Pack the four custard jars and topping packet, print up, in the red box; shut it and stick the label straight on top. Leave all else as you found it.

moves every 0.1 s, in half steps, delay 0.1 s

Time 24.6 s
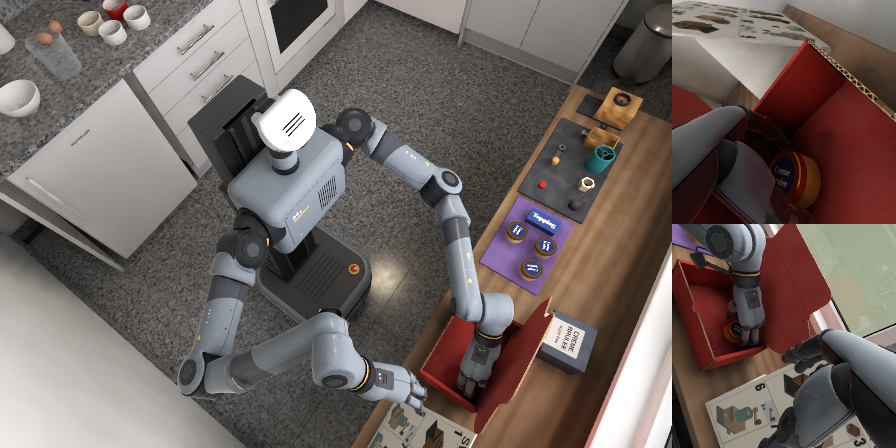C564 R511732266498598480600500491096t517487622i529606623m506607625r482607621e413732274 L568781278521595479549508587069t517496624i527410625m506410625r487460566e555748395

L510434535500492500500e527476533
L522442553500490498500
L533458568500490500500
L545472577500492500500
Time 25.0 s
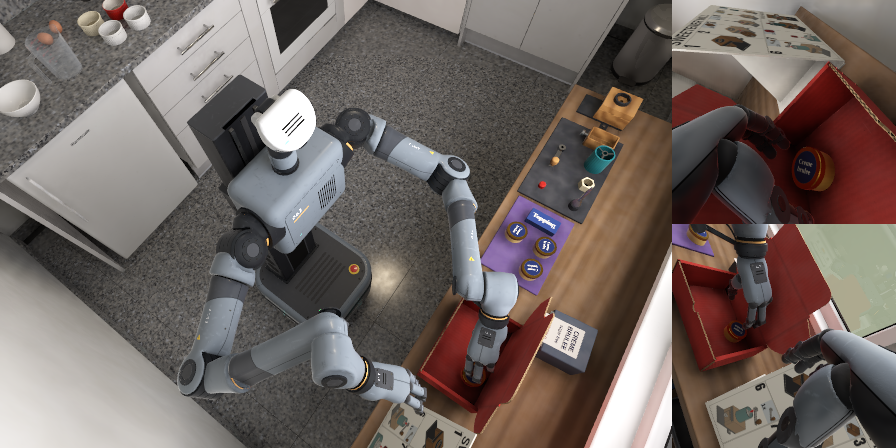C564 R511732266498598480600500491096t517487622i529606623m506607625r482607621e413732274 L571768288524595480543508590070t517496624i527410625m506410625r487460566e560744402

L552484581500492500500
L556492584502490500500
L558496584502490500500
L560500583500492500500
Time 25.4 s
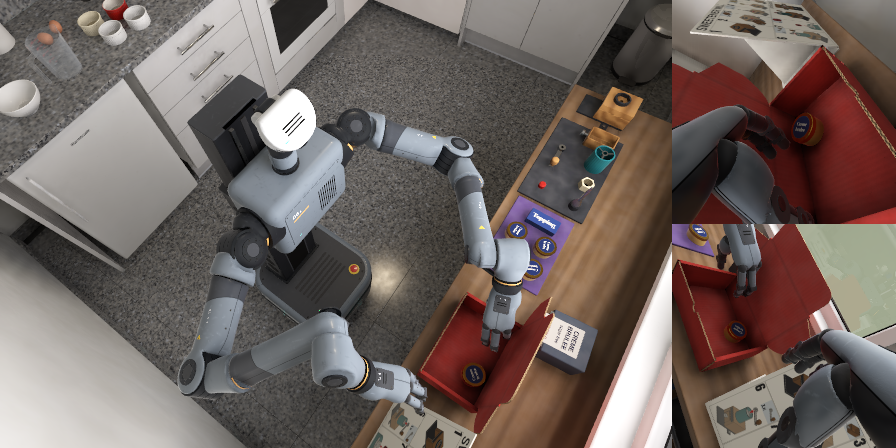C564 R511732266498598480600500491096t517487622i529606623m506607625r482607621e413732274 L583764306525595482537508593070t517496624i528410625m506410625r487460566e565744418

L559504580500492500500
L559506578500492500500
L561508579502490500500
L563510577502490500500e498490559
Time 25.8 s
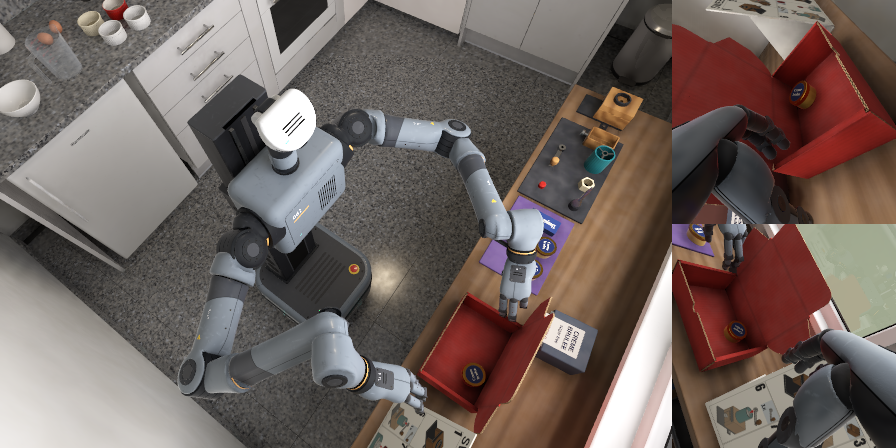C564 R511732266498598480600500491096t517487622i529606623m506607625r482607621e413732274 L594765321527595482532509594070t517496624i527410625m506410625r487460566e566745434

L564512575500492498500
L562512573500492498500
L557514570502492500500
L549512559500492500500
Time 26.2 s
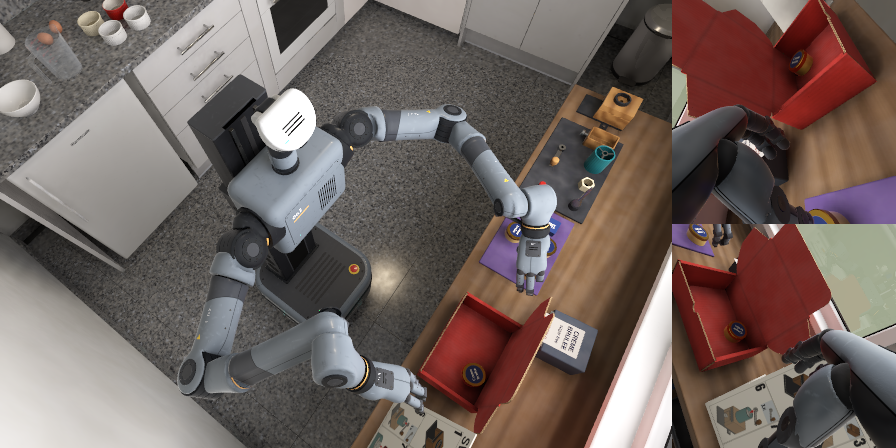C564 R511732267498598480600500491096t517487622i529606623m506607625r482607621e413732274 L610768340528595485524508597070t517496624i527410625m506410625r487460566e565744446

L538510544500494500500
L523506524
hold
hold
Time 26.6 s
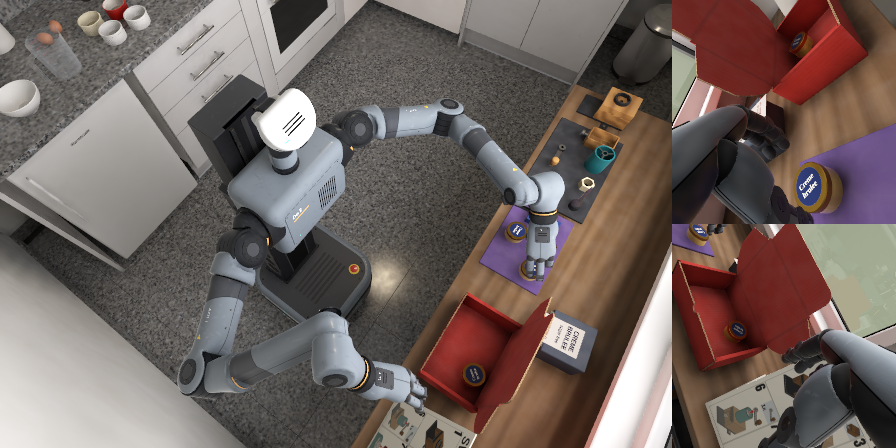C564 R511732267498598480600500491096t517487622i529606623m506607625r482607621e413732274 L617770348529595485521508597070t517496624i527410625m506410625r487460566e564744452

L498498500
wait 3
L500500502
hold
hold
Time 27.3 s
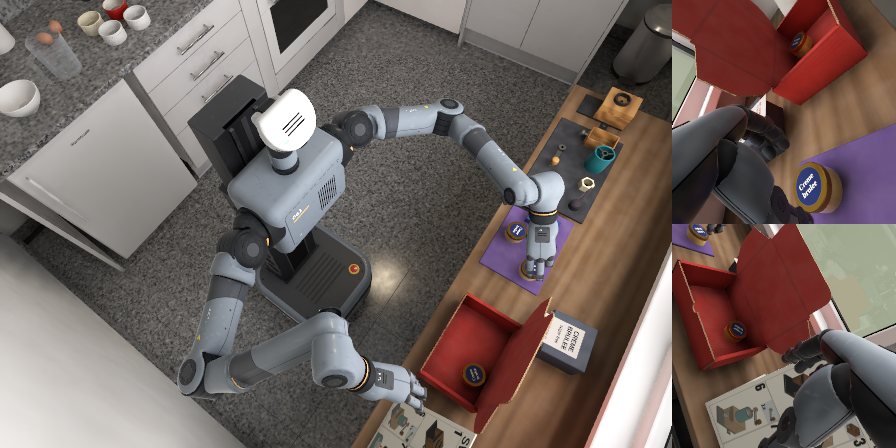C564 R511732266498598480600500491096t517487622i529606623m506607625r482607621e413732274 L617769349529595486521508597070t517496624i527410625m506410625r487460566e564744452

hold
L502516499
L505536497
L507548498
L507550498t500498500i500502500m500503500
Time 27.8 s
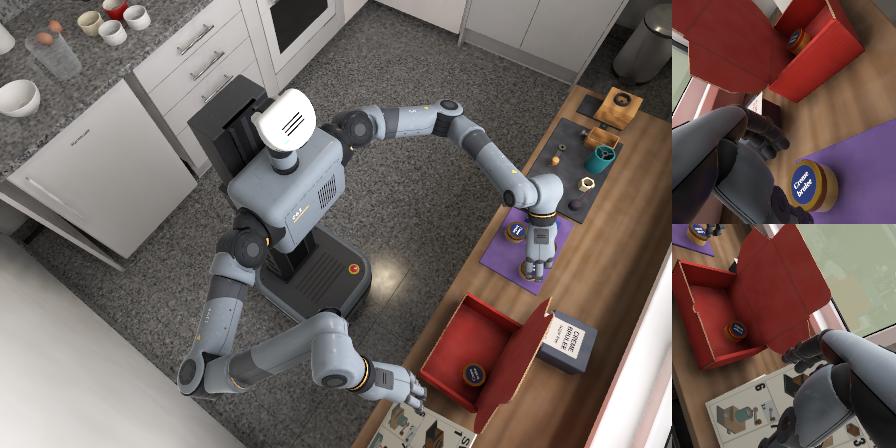C564 R511732266498598480600500491096t517487622i529606623m506607625r482607621e413732274 L617772348529595486521508597070t517496624i528410625m506410625r487460566e564745451

L507542498t500492500i499508500m500508500
L505532497t500489500i499511500m500512500
L502518499t500489500i499511500m500512500
Lt500501500i500499500m500500499
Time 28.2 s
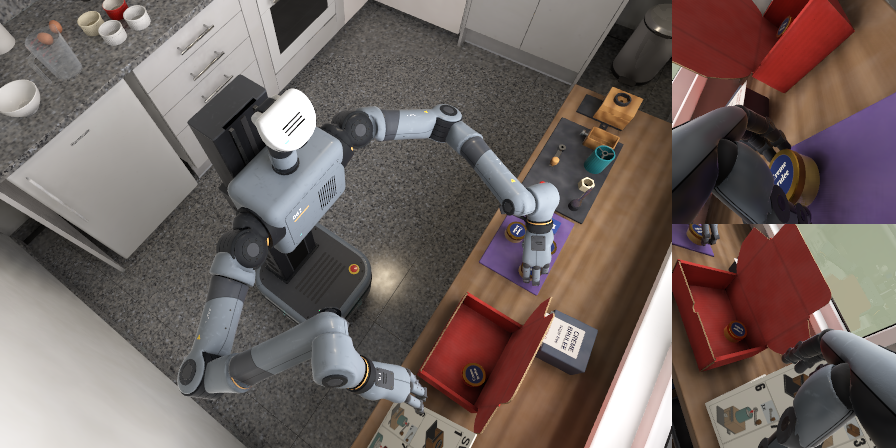C564 R511732266498598480600500491096t517487622i529606623m506607625r482607621e413732274 L619782348529595486521508597056t517490624i527417625m506417625r487460566e563749450

Lt500495500i500500499m500501499r500500499
Lt501487499i500504500m500505499r500500497
Lt501482498i499508500m500508499
Lm500508499r500500497
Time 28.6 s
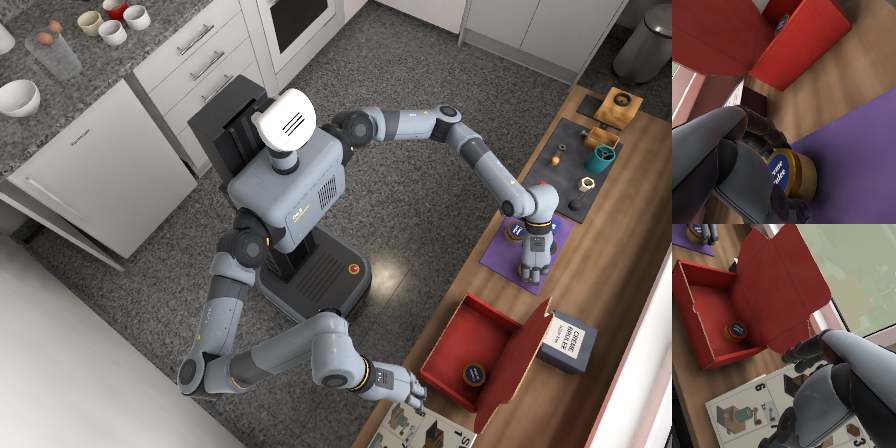C564 R511732266498598480600500491096t517487622i529606623m506607625r482607621e413732274 L619783348529595486521508597050t517486624i527420625m506419624r487460564e563749450

L499496498t501481497i499511499m500513498r500500497
L490482491500502500500r500500497
L478464482500504500500i499511498r500500497
L463448468500506500500t501480496r500500497
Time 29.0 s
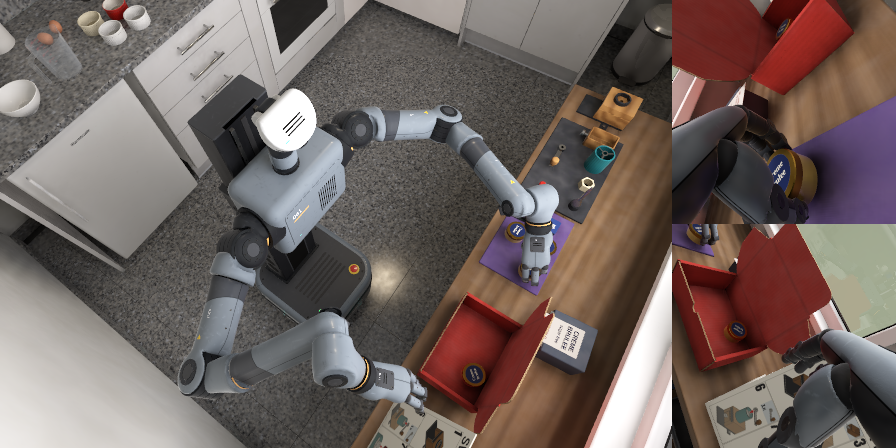C564 R512732266498598480600500491096t517487622i529606623m506607625r482607621e413732274 L618781346529595486522508597049t517486624i526421625m506420625r487460561e563749450

L447440456500508500500
L437442445500510500500e511482474
L430450440500510500500i499509499r500499499e510484467
L426460434500510500500e508492459
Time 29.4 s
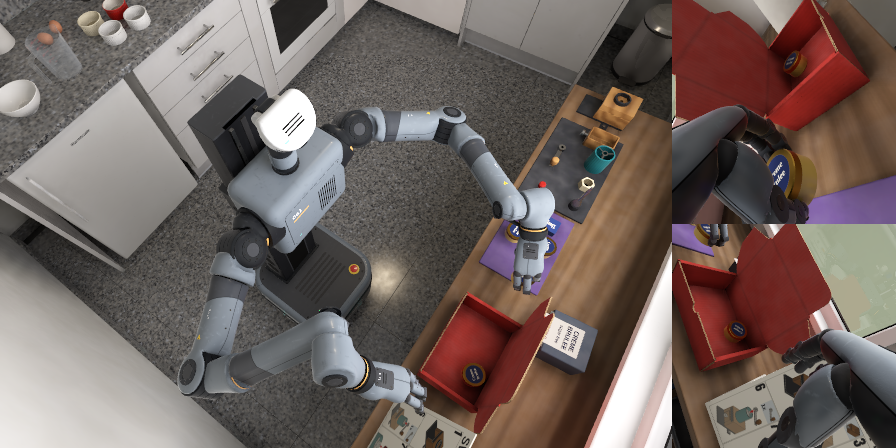C564 R511732266498598480600500491096t517487622i529606623m506607625r482607621e413732274 L605769336528595484528508596049t517487623i526422625m506421625r487460558e565745446

L424466432500510500500e507492454
L423474429498510500500r500499499
L423482429498512500500
L423490428500512500500
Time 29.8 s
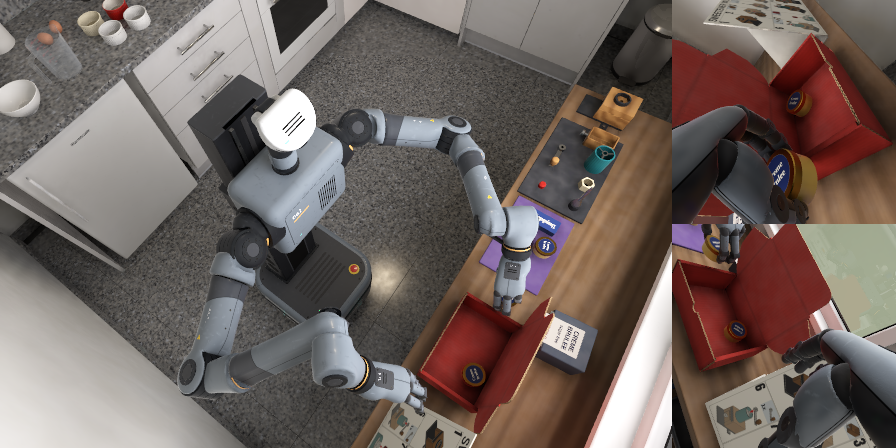C564 R511732266498598480600500491096t517487622i529606623m506607625r482607621e413732274 L588762321527595482536508593049t517487623i526422625m506421625r487458557e567744436

L423498428500510500500
L424504426498510500500
L424508426498510500500
L425510426498510500500
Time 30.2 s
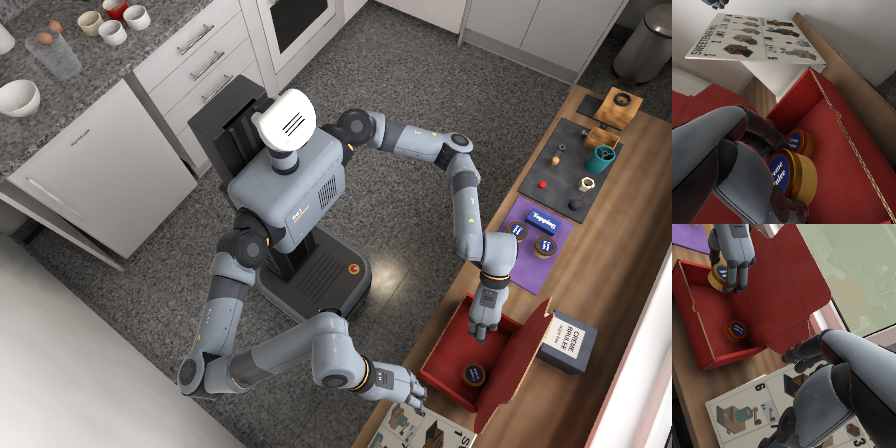C564 R511732266498598480600500491096t517487622i529606623m506607625r482607621e413732274 L571762304525595480543508590049t517487623i526422625m506421625r487458557e566745421

L428512431498510500500
L440512442500508500500
L453510456500506500500
L473504477
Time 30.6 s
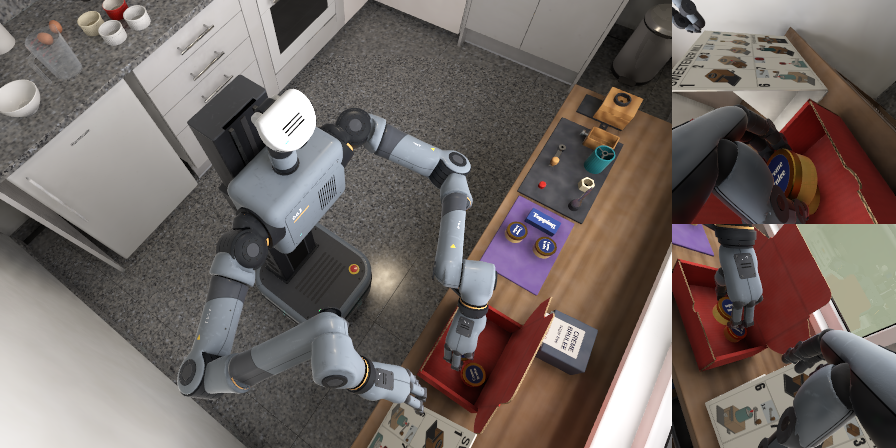C564 R511732266498598480600500491096t517487622i529606623m506607625r482607621e413732274 L557765290524595478549507587049t517487623i526422625m506421625r487458557e562745407

L491500494
hold
hold
hold
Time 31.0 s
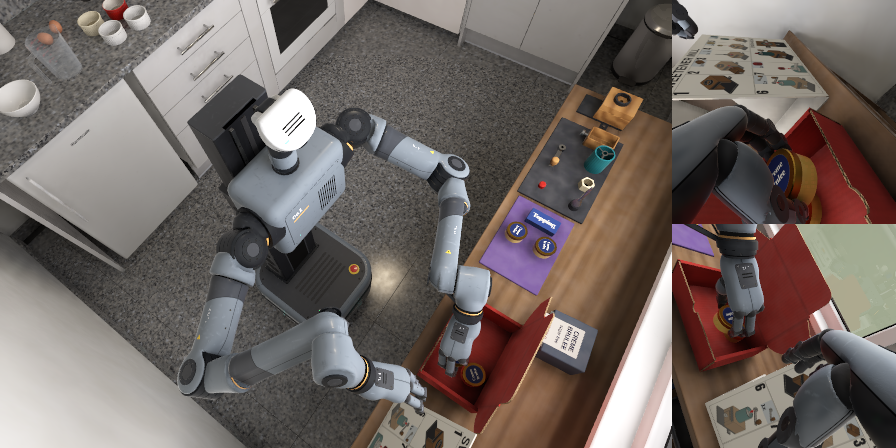C564 R511732266498598480600500491096t517487622i529606623m506607625r482607621e413732274 L555766288524595478550508586049t517487623i526422625m506421625r487458557e561745404

hold
L500518502
L500540502
L500554502
L500558500
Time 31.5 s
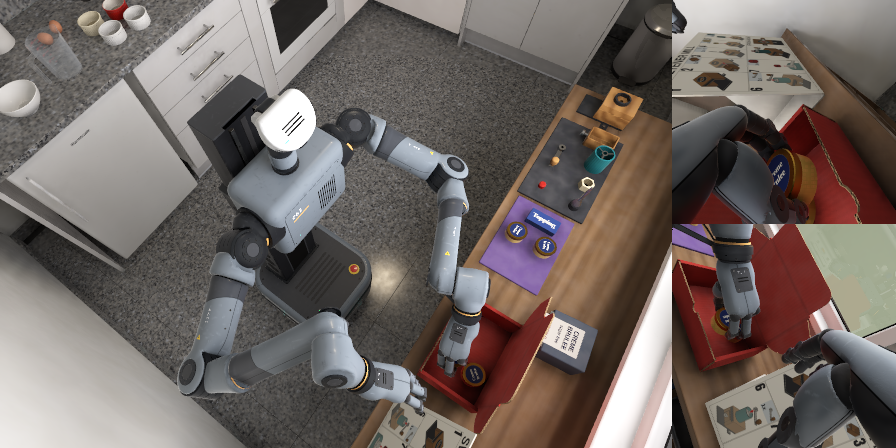C564 R511732266498598480600500491096t517487622i529606623m506607625r482607621e413732274 L555769288524595478550508586049t517487623i526422625m506421625r487458557e560748405

L498554500
L498542501
L500530502
L500520502t501484498i500507499m500508498r500499500
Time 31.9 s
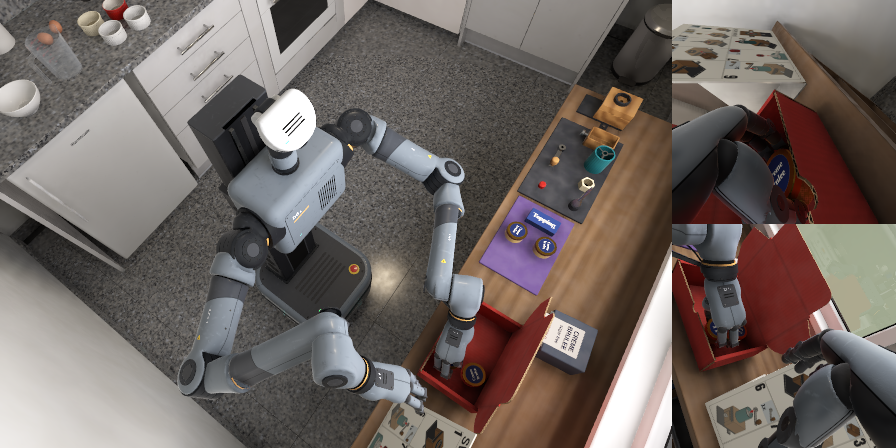C564 R511732266498598480600500491096t517487622i529606623m506607625r482607621e413732274 L555781288524595478550508586049t517487623i526422625m506421625r487458557e559753406

L500510500t500495500i500502500m500503500r500499500
L500502500t500501500i500499500m500499500r500501500
Lt500501500i500499500m500499500r500501500
Lt500501500i500498500m500498500
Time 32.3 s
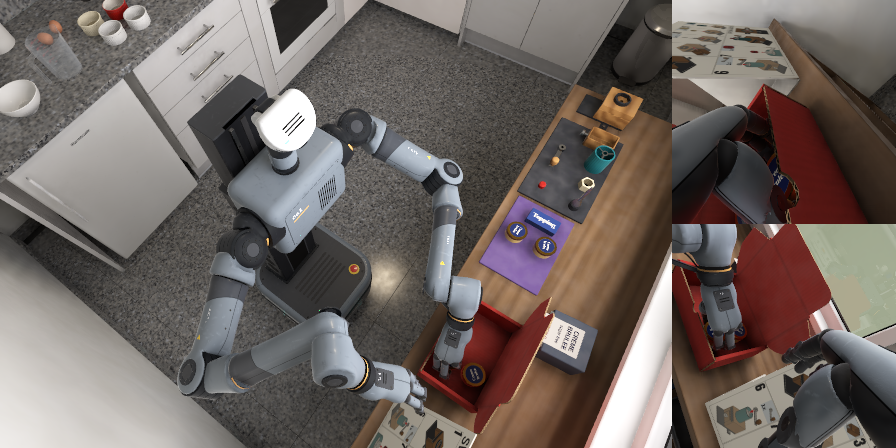C564 R511732266498598480600500491096t517487622i529606623m506607625r482607621e413732274 L555785288524595478550508586051t517488624i526421625m506420625r486457557e558754406

Lt500502500i500498500m500498500
Lt500505500i501494500m500495500r500500502
Lt500507500i501492500m500493500r500501505
Lt500505500r500501505
Lr500501506
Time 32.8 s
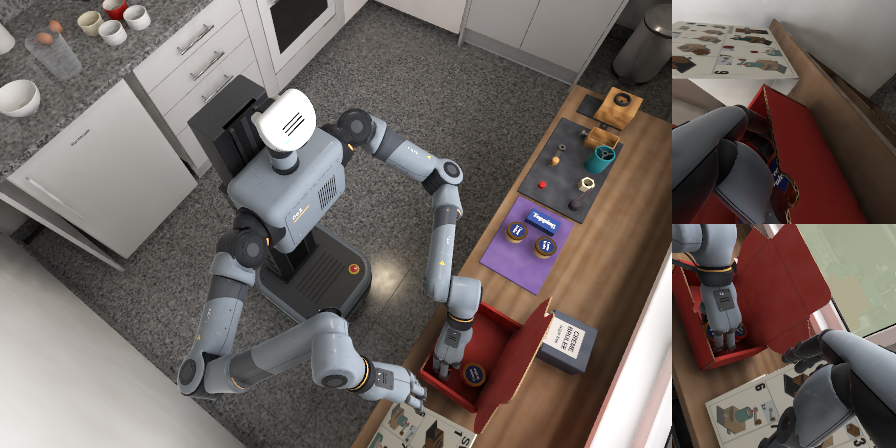C564 R511732266498598480600500491096t517487622i529606623m506607625r482607621e413732274 L555785288524595478550508586063t517493624i527414625m506414625r487459559e558754406

Lr500501505
hold
Lr500500502
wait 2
L498474501i500499500m500499500e508482502
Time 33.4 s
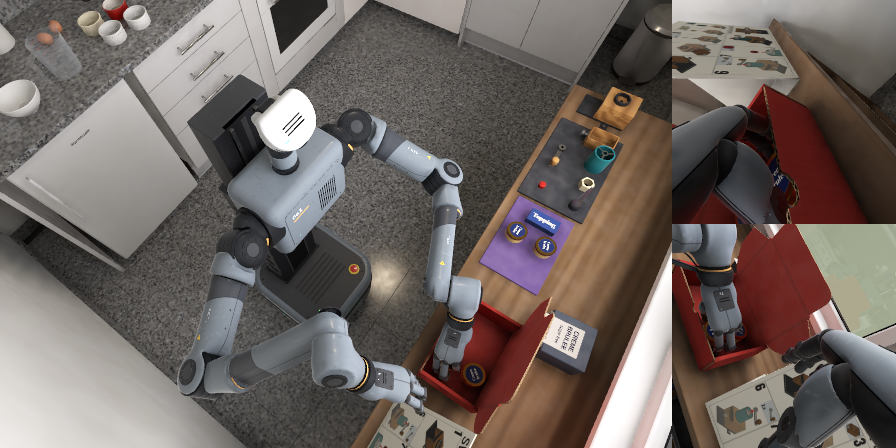C564 R511732266498598480600500491096t517487622i529606623m506607625r482607621e413732274 L555785288524595478550508586068t516496624i527411625m506411625r487460566e558754406

L497448505500498500500
L500432516500496500500
L505426528500496502500
L518434546500494502500
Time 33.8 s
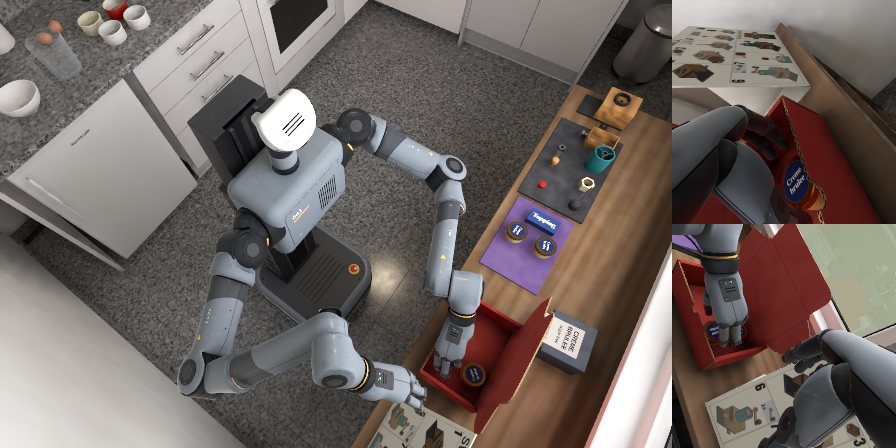C564 R511732266498598480600500491096t517487622i529606623m506607625r482607621e413732274 L555775289524595478549508587069t516496624i527410625m506410625r487460567e561750407

L530448563502494500500
L541466576502494500500
L550480582
L555490586501496502500
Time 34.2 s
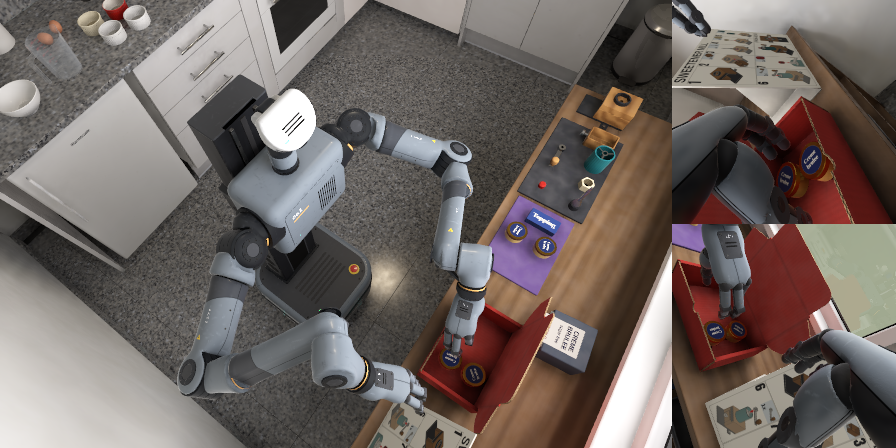C564 R511732266498598480600500491096t517487622i529606623m506607625r482607621e413732274 L560763302525595479545508589069t516496624i527410625m506410625r487460567e565746418

L558496584501494502500
L558500584502494500500
L558502584502494500500
L560506585502494500500
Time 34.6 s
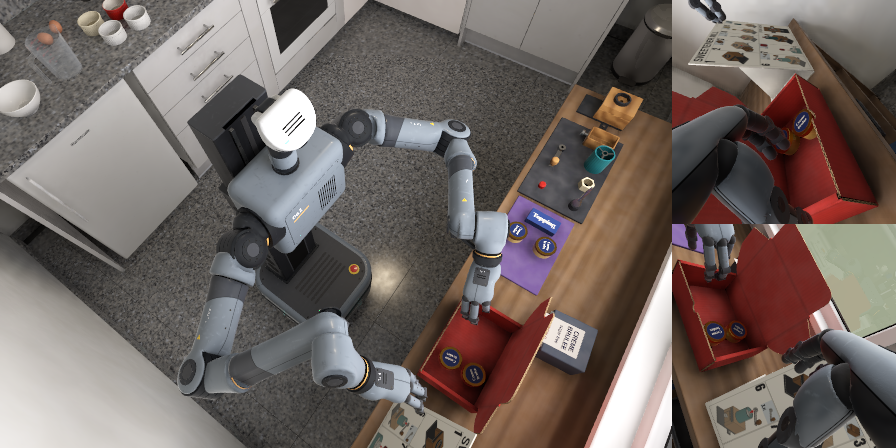C564 R511732266498598480600500491096t517487622i529606623m506607625r482607621e413732274 L573762321525595480541508591069t516496624i527410625m506410625r487460567e566746436

L562508583502494500500
L560508583
L560508583501496502500
L558510582501494502500
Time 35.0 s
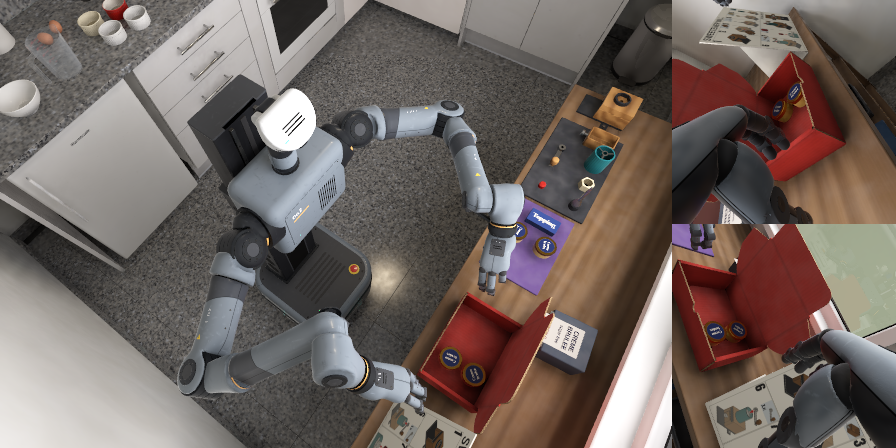C564 R511732266498598480600500491096t517487622i529606623m506607625r482607621e413732274 L586763340526595481538508592069t516496624i527410625m506410625r487460567e564744453

L558512582502494500500e479480561
L558514584502494500500
L556514582500494500500
L555516579500494500500
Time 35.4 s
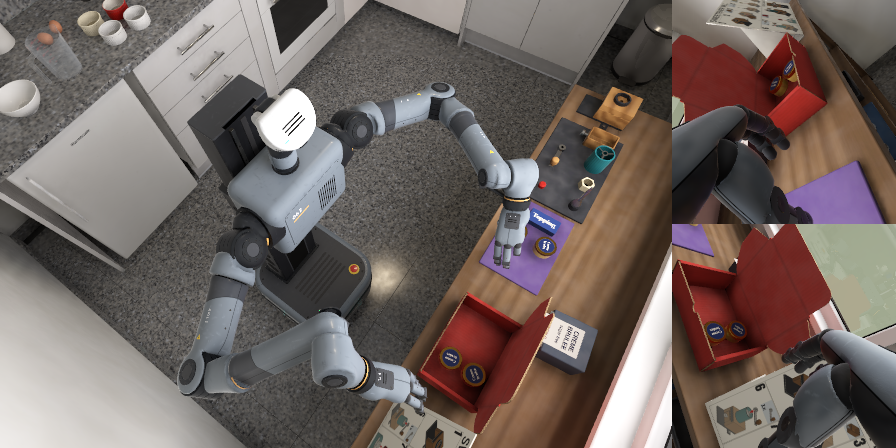C564 R511732266498598480600500491096t517487622i529606623m506607625r482607621e412732274 L597765356526595482534508594069t516496624i527410625m506410625r487460567e559740466

L551516576502496500500
L544514564502496500500
L535510550502496500500
L520506528
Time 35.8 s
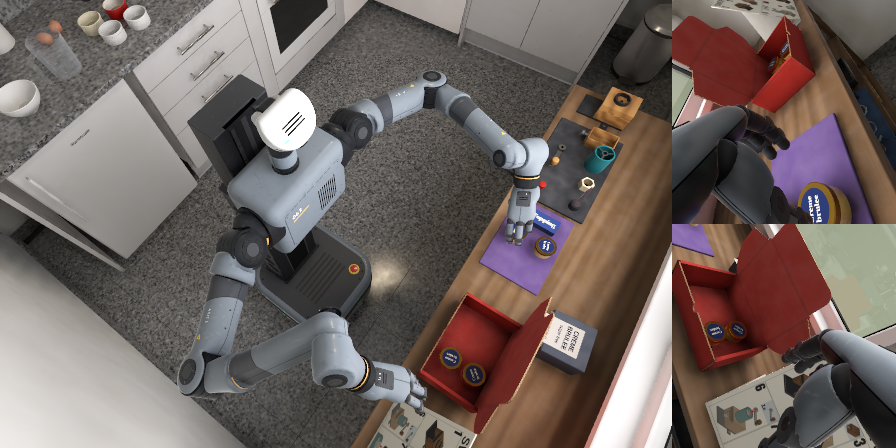C564 R511732267498598480600500491096t517487622i529606623m506607625r482607621e412732274 L610769374526595483530509595069t516496624i527410625m506410625r487460567e554738474

hold
L500500500
hold
L500502500
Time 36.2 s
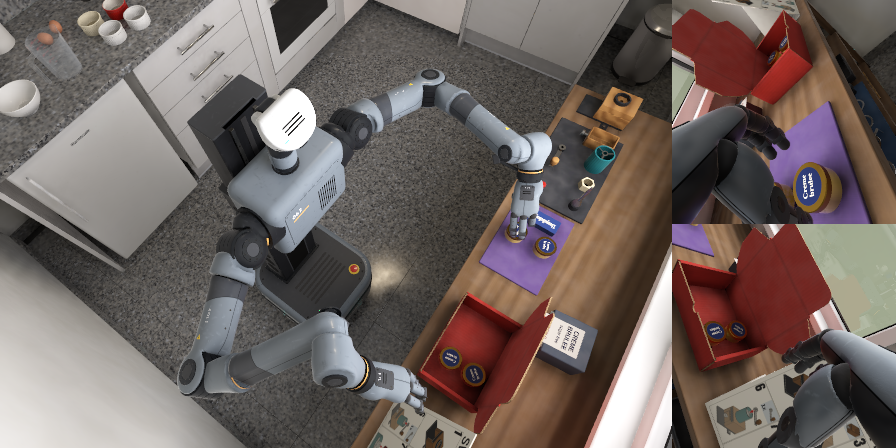C564 R511732266498598480600500491096t517487622i529606623m506607625r482607621e412732274 L612769378526595484529508595069t516496624i527410625m506410625r487460567e554738475

L500518498
L503534497
L505546497
L507550496t500497500i500503500m500503500
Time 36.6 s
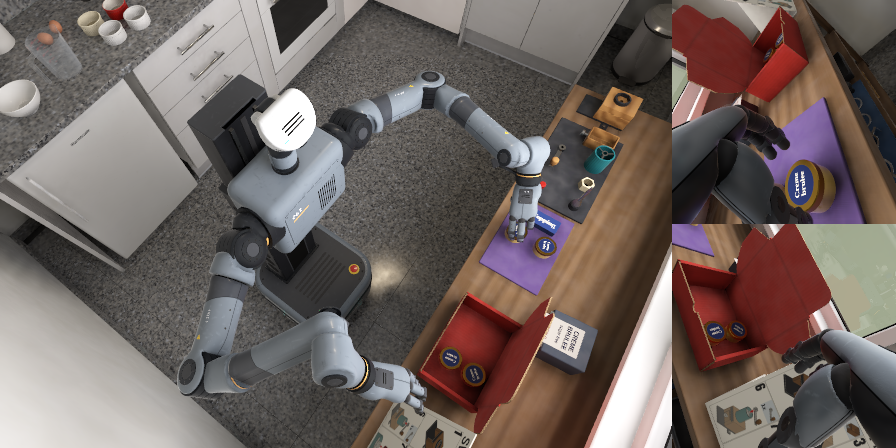C564 R511732266498598480600500491096t517487622i529606623m506607625r482607621e412732274 L613774378526595484529508595069t516496624i527410625m506410625r487460567e554740475

L505542495t500492500i499508500m500508500
L504530499t500488500i499512500m500512500
L502516499t500489500i499512500m500512500
L500506500t501500500i500499500m500500499
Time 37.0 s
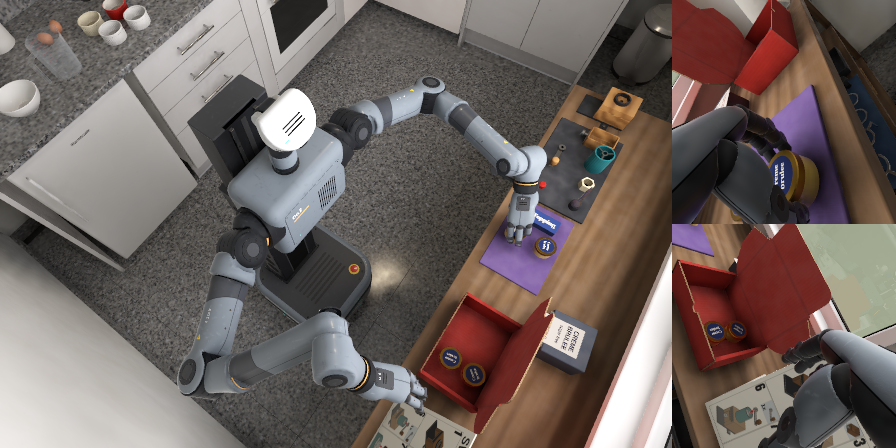C564 R511732266498598480600500491096t517487622i529606623m506607625r482607621e412732274 L614783377526595484529508595052t516488624i527420625m506419625r487460567e553744474

Lt501493500i500499500m500501499r500500498
Lt501485498i500503499m500505498r500500497
Lt501482498i500507499m500508498r500500497
Lt501480497i499511499m500512498r500500497
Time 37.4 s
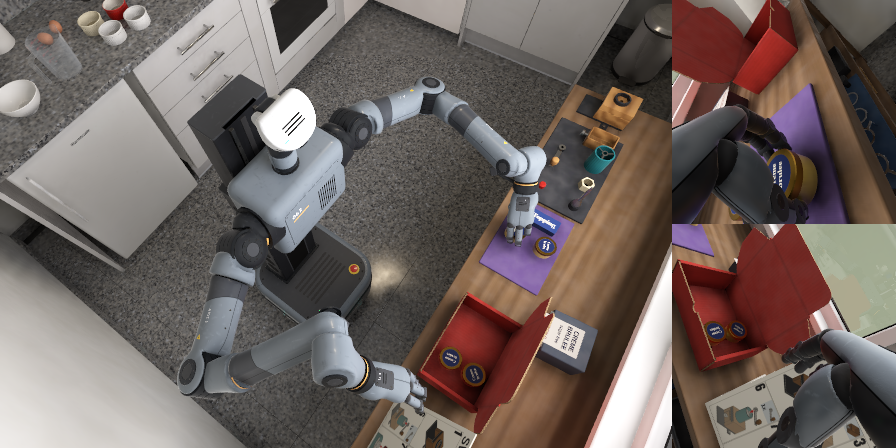C564 R511732266498598480600500491096t517487622i529606623m506607625r482607621e412732274 L614783377527595484529508595051t517486624i527420625m506418624r487460565e553744474

Lm500513498r500500497
Lr500500497
Lr500500497
hold
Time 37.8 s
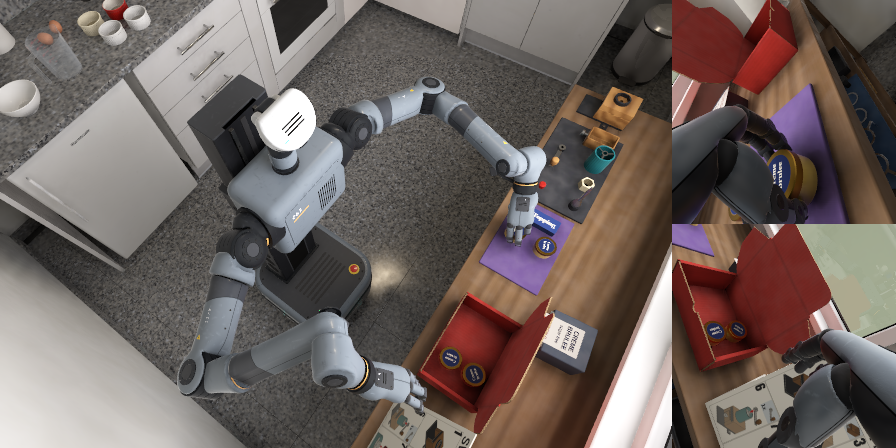C564 R511732266498598480600500491096t517487622i529606623m506607625r482607621e413732274 L614783377527595484529508595049t516486624i526421625m506420625r487460561e553744474

L499502498r500499497
hold
L500500500
Lm500511498r500499499
L498492493
L491476479500502500500e508490492
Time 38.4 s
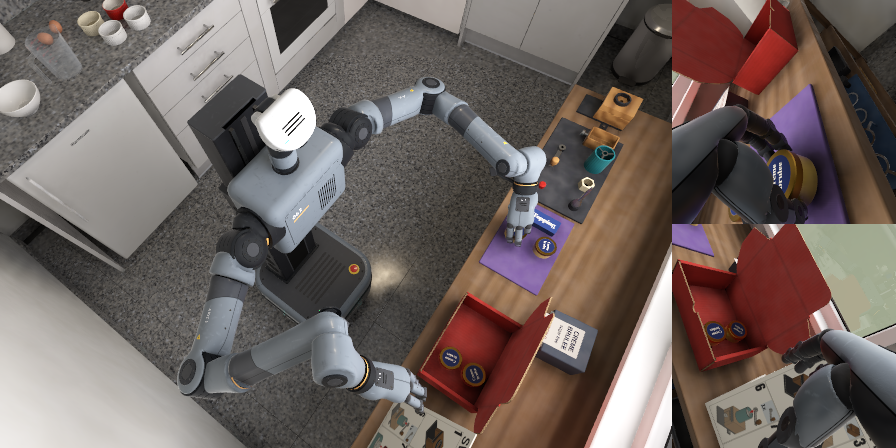C564 R511732267498598480600500491096t517487622i529606623m506607625r482607621e413732274 L614783377527595484529508595049t516486624i526422625m506420625r487459557e553744474

L483460461500504500500e514488483
L475448444500506500500e519492472
L468448428500508500500
L465450417498508500500
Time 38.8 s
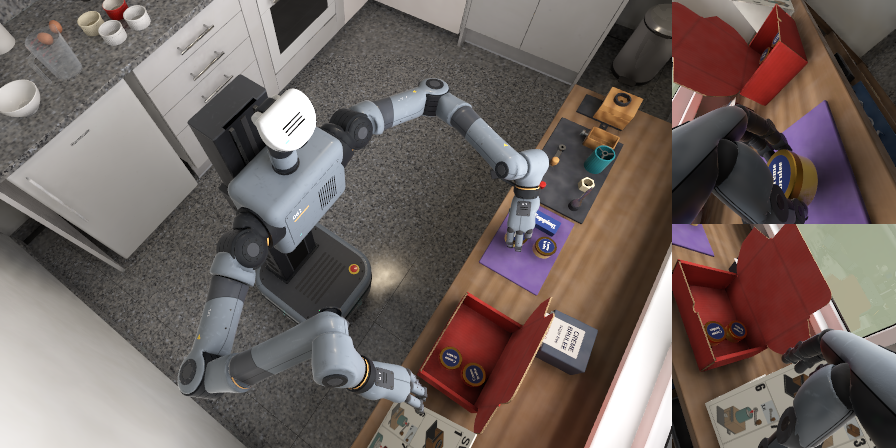C564 R511732267498598480600500491096t517487622i529606623m506607625r482607621e413732274 L610776369526595483532508594049t516486624i526421625m506420625r487458557e556743470

L462456410498506500500
L463460408500506500500
L461466406500508500500
L459472406498508500500
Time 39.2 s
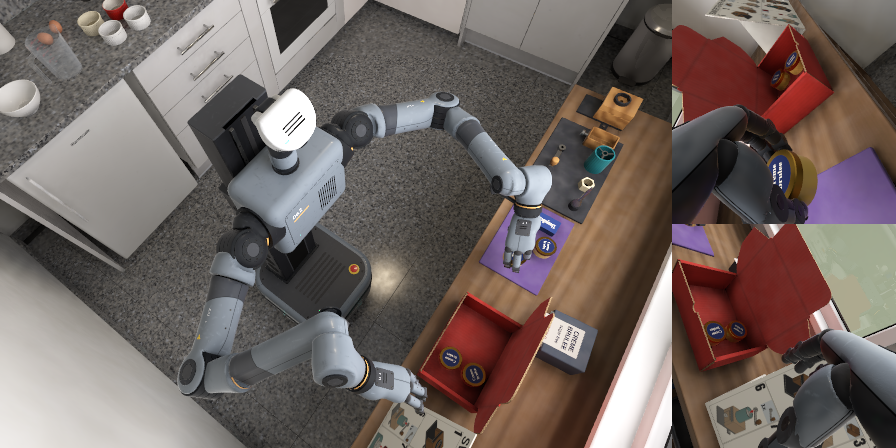C564 R511732267498598480600500491096t517487622i529606623m506607625r482607621e413732274 L602766349525595482537508593049t516486624i526421625m506420625r487458557e563743456

L460478404498506500500
L460482404498508500500
L460490404498508500500
L460500402499506498500e503494414
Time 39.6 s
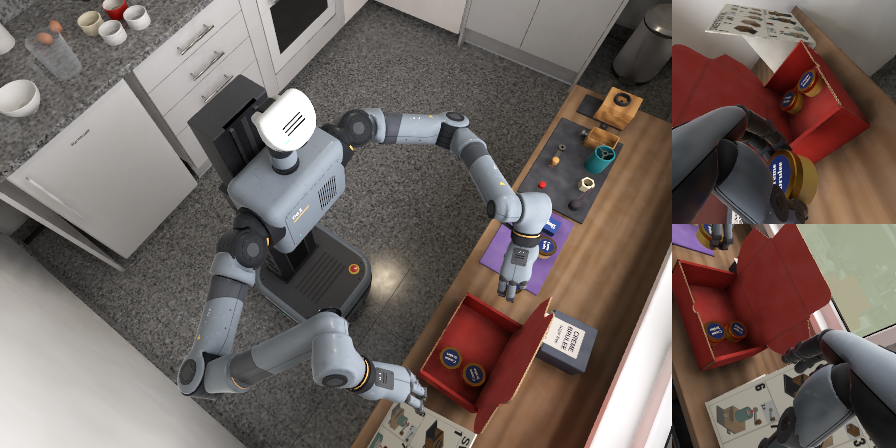C564 R511732266498598480600500491096t517487622i529606623m506607625r482607621e413732274 L594761328523595480543508590049t516486624i526421625m506420625r487458557e566744438

L462508404499506498500e498492417
L465514407498508500500
L469518416498508500500
L475520432
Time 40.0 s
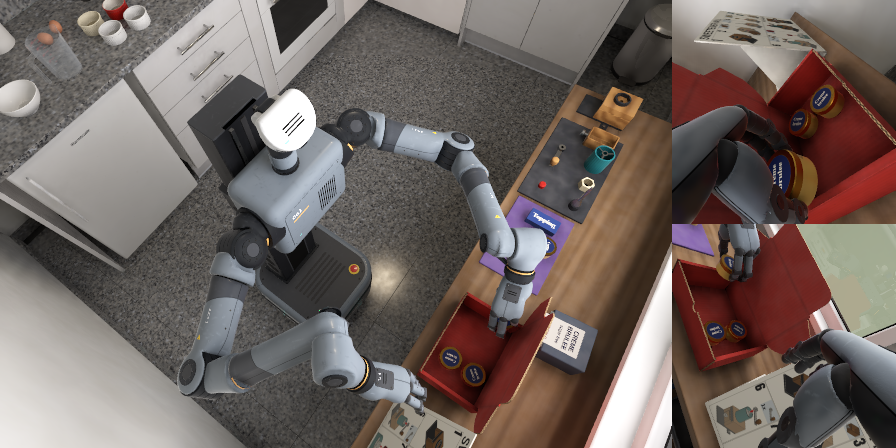C564 R511732266498598480600500491096t517487622i529606623m506607625r482607621e413732274 L586762309523595480547508588049t516486624i526421625m506420625r487458557e566743419

L484516457498502500500
L494508482
hold
L503498505
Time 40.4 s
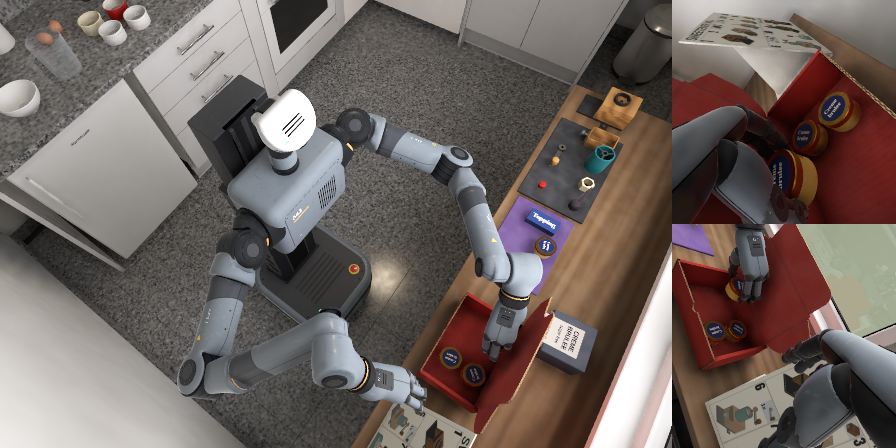C564 R511732266498598480600500491096t517487622i529606623m506607625r482607621e413732274 L581766296522595479550508586049t516486624i526421625m506420625r487458557e563743409

L501498502
hold
L498504500
L500520502
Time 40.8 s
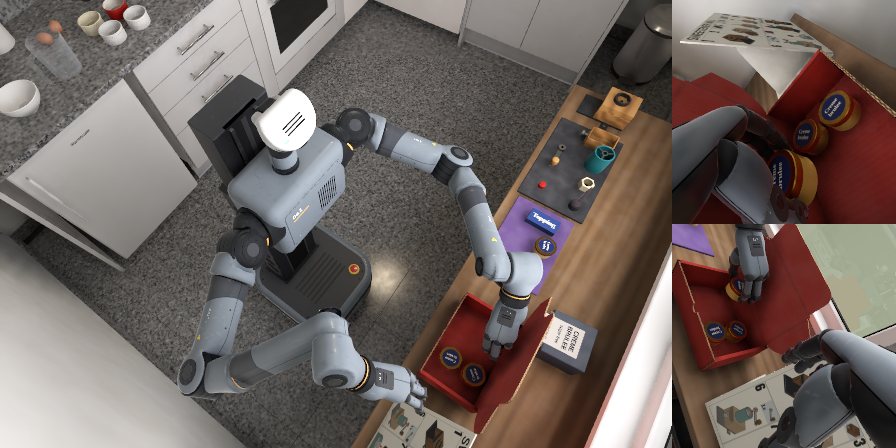C564 R511732266498598480600500491096t517487622i529606623m506607625r482607621e413732274 L582766296522595478550508586049t516486624i526421625m506420625r487458557e563743409

L500538502
L500552500
L500560500
L498554501
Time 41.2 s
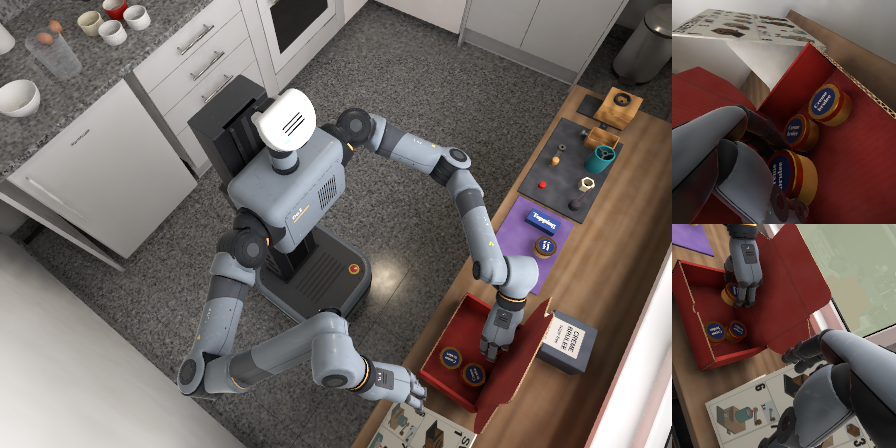C564 R511732266498598480600500491096t517487622i529606623m506607625r482607621e413732274 L582773296522595478550508586049t516486624i526421625m506420625r487458557e563747410

L498542501500502500500t503479497r500499500
L500528502
L500520500t502484498i500507499m500508498
L500510500t500495500i500502500m500503500
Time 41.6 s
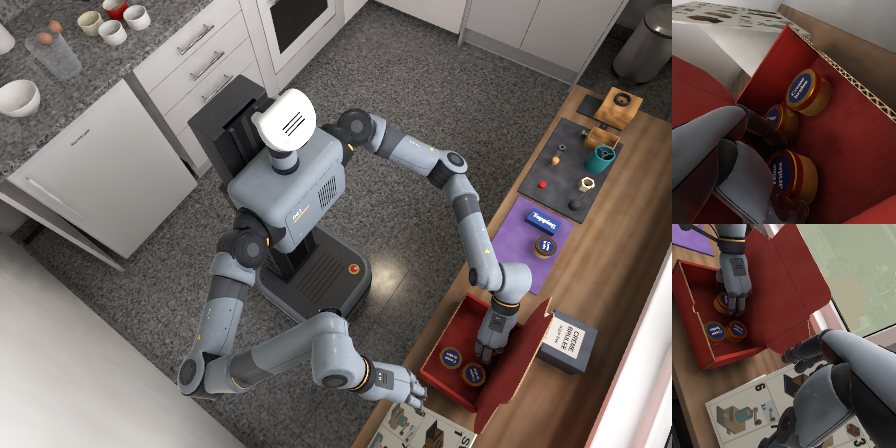C564 R511732266498598480600500491096t517487622i529606623m506607625r482607621e413732274 L582783296522595478550508586049t517486624i526421625m506420625r486457557e561751411

Lt499500500i500499500m500499500r500501500
Lt499501500i500499500m500499500
Lt500501500i500498500m500498500
Lt500502500i500498500m500498500
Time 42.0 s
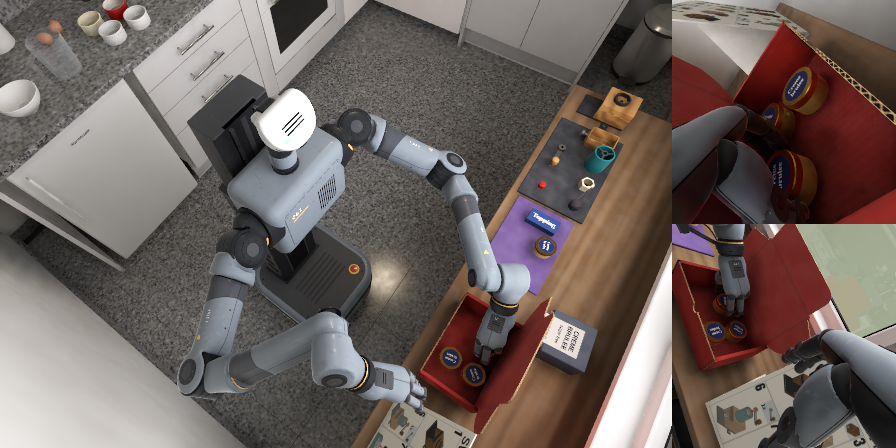C564 R511732266498598480600500491096t517487622i529606623m506607625r482607621e413732274 L582784296522595478550508586053t516488624i527420625m506418625r487458557e561751411

Lt500505500i501494500m500495500r500500502
Lt500508500i501492500m500493500r500501505
Lt501506500m500495500r500501505
Lt501503500r500501506
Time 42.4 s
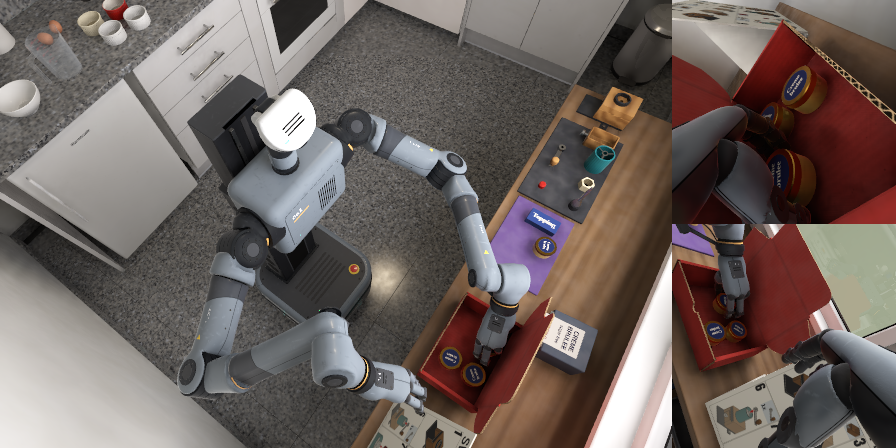C564 R511732266498598480600500491096t517487622i529606623m506607625r482607621e413732274 L582785296522595478550508586063t516493624i527414625m506413625r487458559e561752411

Lr500501505
hold
Lr500500502
hold
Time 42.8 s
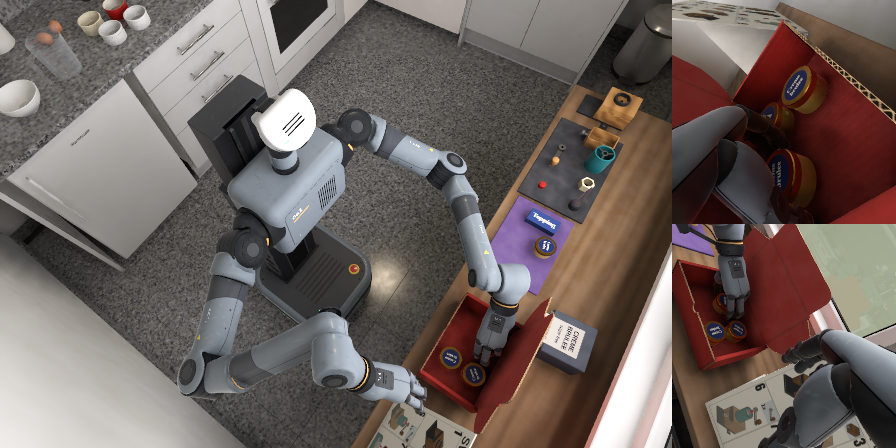C564 R511732266498598480600500491096t517487622i529606623m506607625r482607621e413732274 L582785296522595478550508586069t517496624i527411625m506411625r487460566e561752411

hold
L496474501500496500500i500499500m500499500
L489448501500492500500
L485426502500490498500e513470507
L487418509500490498500e514466512
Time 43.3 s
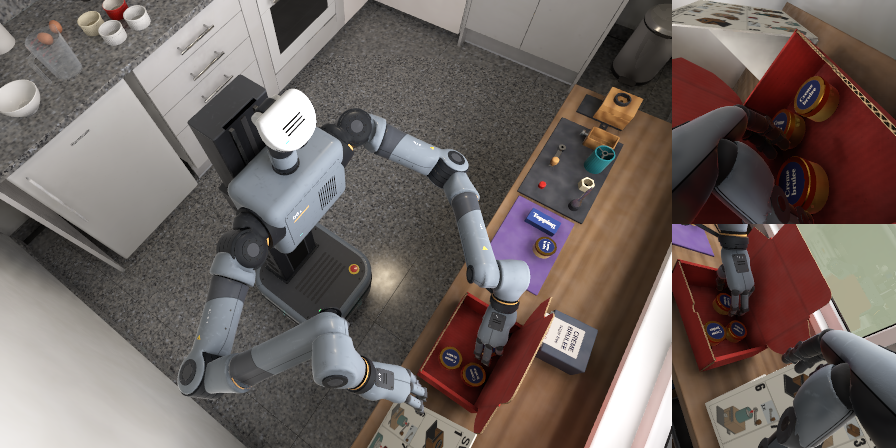C564 R511732266498598480600500491096t517487622i529606623m506607625r482607621e413732274 L580777296523595479547508588069t517496624i527410625m506410625r487460566e562750411

L496418524500488500500e513470522
L505428538500488500500e515474532
L522444555500488500500
L539462569500486500500
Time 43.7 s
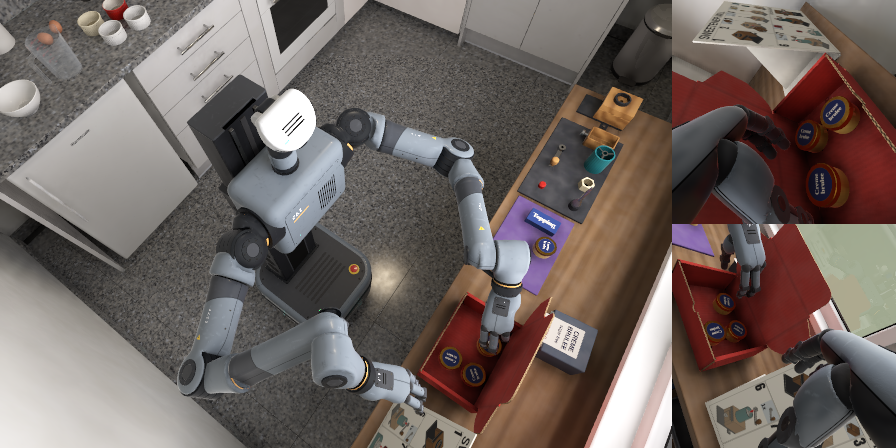C564 R511732266498598480600500491096t517487622i529606623m506607625r482607621e413732274 L580760303525595481539508592070t517496624i527410625m506410625r487460566e565743416

L549482576500486500500
L555496579500488500500
L559504578500488500500
L561508579500488500500
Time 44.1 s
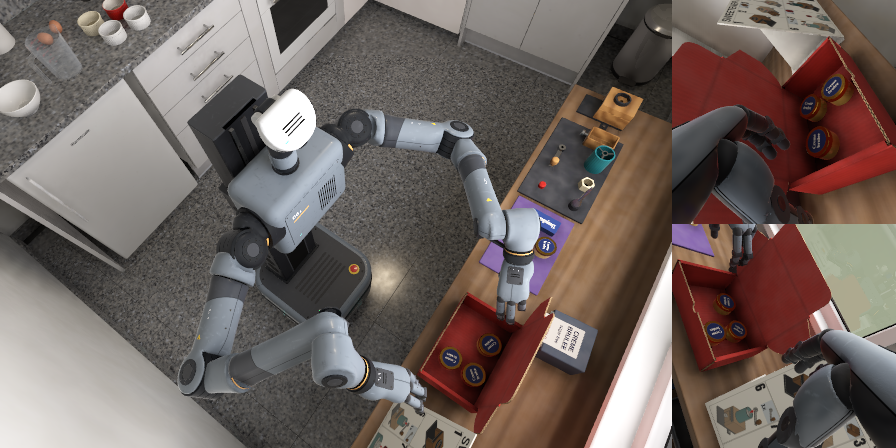C564 R511732266498598480600500491096t517487622i529606623m506607625r482607621e413732274 L591757320528595483529508595070t517496624i527410625m506410625r487460566e567742430

L561512577502488500500
L561514577502488499500
L561518577500488498500
L562520575500488500500
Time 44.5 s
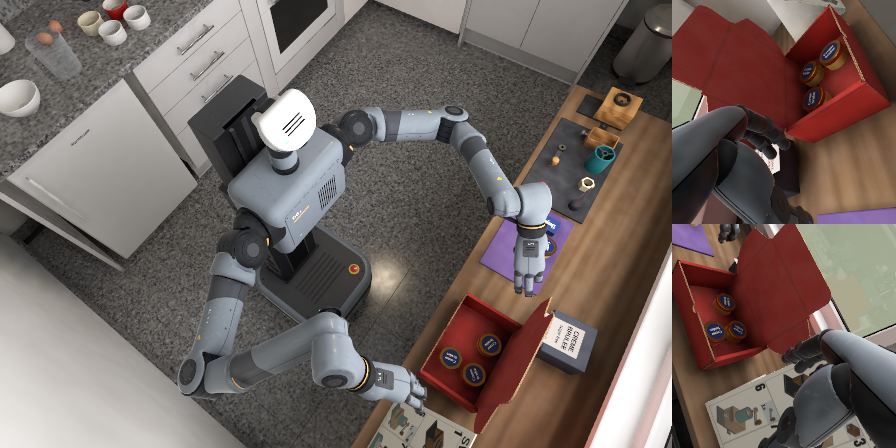C564 R511732266498598480600500491096t517487622i529606623m506607625r482607621e413732274 L605759337530594486521508598070t517496624i527410625m506410625r487460566e566742444

L564522573500486500500
L562524573500486498500
L563526569500488498500e489494538
L560526564502490500500e491492529
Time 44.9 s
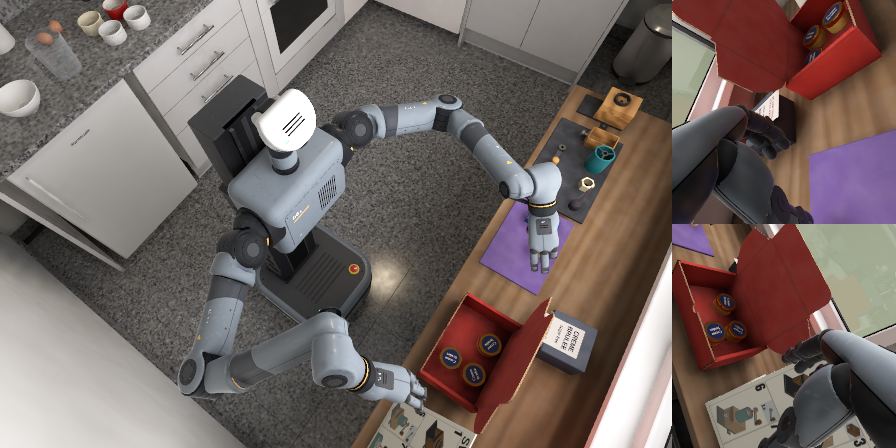C564 R511732266498598480600500491096t517487622i529606623m506607625r482607621e413732274 L617764352531594488512509599070t517496624i527410625m506410625r487460566e563743455

L551524552500490500500
L540520539500492500500
L521510522
hold
